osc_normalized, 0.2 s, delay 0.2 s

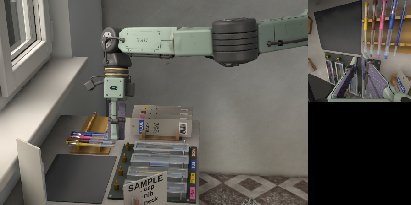R 751 233 57, -8 36 -93, 19 -91 -37, 10. Base. Camera 314 1297 633, 27 -88 -39, -96 -30 0

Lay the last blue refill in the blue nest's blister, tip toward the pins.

[0.188, -0.168, -0.019, 0.097, 0.027, -0.009, 0.83, 0.000, 0.000, 0.000]
